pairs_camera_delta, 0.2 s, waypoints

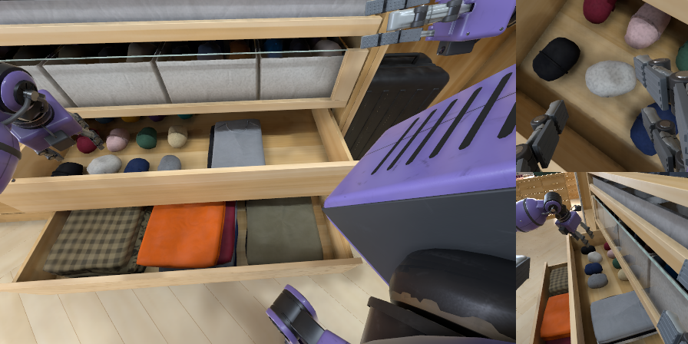R 195 -248 332, -97 2 23, 18 -55 81, 128. L -478 -68 510, -37 24 90, 66 -62 43, 74. Camera 743, 0 -58 -81

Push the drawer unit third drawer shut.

R: position x=+0 y=+0 z=+0 rotation rx=+0.0 ry=+0.1 rz=+0.0 grip=+1 | L: position x=+22 y=+18 z=-39 rotation rx=+0.7 ry=+1.5 rz=+3.9 grip=-9
